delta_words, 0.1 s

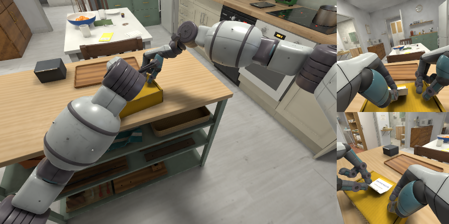R -93 416 603, -33 82 -46, -82 0 58, 0, tips 21 46 153, 24 70 155, 8 55 93. L -160 378 540, 6 85 52, 67 35 -65, 0, tips 22 -46 152, 25 -63 153, 9 -54 86. Base. Camera 516, 0 72 69, 100 0 0

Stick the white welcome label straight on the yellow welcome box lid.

R down 12 away 1 tipaway 0t500500499i500501501m500500500 L left 2 down 1 away 1 tipaway 0t500498500i500502500m500500496 B500500500
